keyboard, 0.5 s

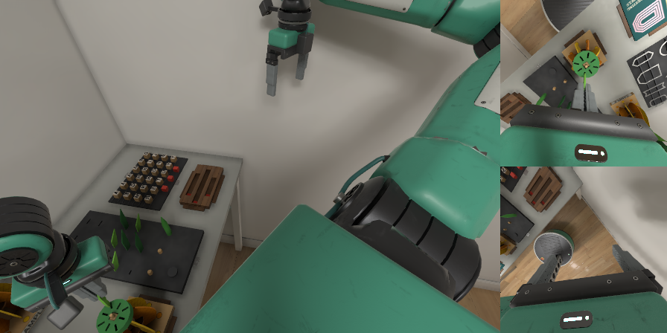R 91 252 546, 0 100 0, 67 0 74, 110. L -280 455 126, 0 100 -1, -83 0 -56, 2. Base. Camera 655, 0 71 70, 100 0 0

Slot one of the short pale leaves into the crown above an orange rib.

L> d1 f11 i1 x2
